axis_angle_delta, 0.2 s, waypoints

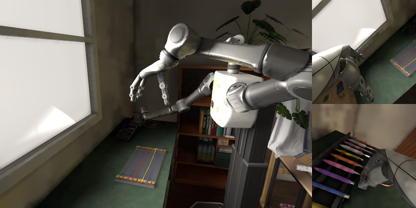R 634 -579 21, 25 -5 -97, -20 -98 0, 0, tips 19 44 122, 20 58 124, 7 48 69, -11 46 61. L 482 380 548, 0 0 -100, -94 34 0, 104, tips 9 10 133, 25 -112 135, 6 -113 135, -11 -113 131. Base. Camera 451 1007 718, 2 -96 -29, -100 -3 2

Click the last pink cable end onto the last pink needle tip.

right position: 0.1 0.0 0.0; rotation: 0.22 -0.89 0.39 0.1; thumb: 0.4 2.8 -1.6; index: 0.5 -2.5 -1.9; middle: 0.0 0.0 0.0; ring: 0.0 0.0 0.0
left position: 0.1 0.0 0.0; rotation: 0.50 0.87 -0.03 0.1
base: 0.0 0.0 0.0
